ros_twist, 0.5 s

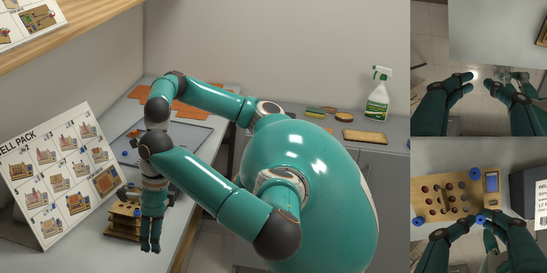R 412 39 112, 2 1 -100, -28 -96 -1, 10, tips 0 -13 145, 12 13 147, -12 14 147. L 361 392 171, 0 0 -100, -8 -100 0, 17, tips 0 18 145, 12 -17 146, -12 -17 147. Base. Camera 229 1321 858, 3 -91 -41, -100 -6 6

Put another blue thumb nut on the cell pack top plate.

right_twist: {linear: {x: 0.002, y: 0.001, z: -0.019}, angular: {x: 0.00, y: 0.00, z: 0.00}}
right_gripper: {position: 0.000}
right_thumb: {thumb_x: 0.000, thumb_y: 0.000, thumb_z: 0.000}
right_index: {index_x: 0.000, index_y: 0.000, index_z: 0.000}
right_middle: {middle_x: 0.000, middle_y: 0.000, middle_z: 0.000}
left_twist: {linear: {x: 0.000, y: 0.000, z: 0.000}, angular: {x: 0.00, y: 0.00, z: 0.00}}
left_gripper: {position: 0.018}
left_thumb: {thumb_x: 0.000, thumb_y: 0.000, thumb_z: 0.000}
left_index: {index_x: 0.000, index_y: 0.000, index_z: 0.000}
left_middle: {middle_x: 0.000, middle_y: 0.000, middle_z: 0.000}
cmd_vel: {linear: {x: 0.000, y: 0.000}, angular: {z: 0.000}}
